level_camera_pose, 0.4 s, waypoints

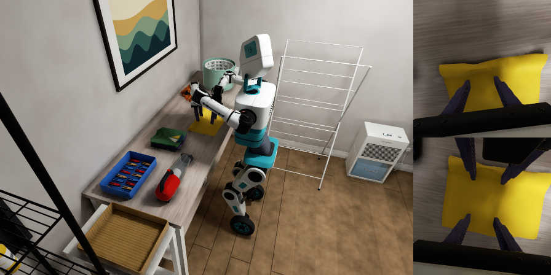R 48 1058 1540, -11 99 4, 34 0 94, 62. L -59 1058 1579, 12 99 -4, 33 0 94, 64. Base. Camera 1111, 0 62 78, 100 0 0
R512765635489599504534500594062 L485765645512599496533500594064 B500500500

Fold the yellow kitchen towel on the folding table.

R512764634489599504534500594062 L485764644512599496533500594067
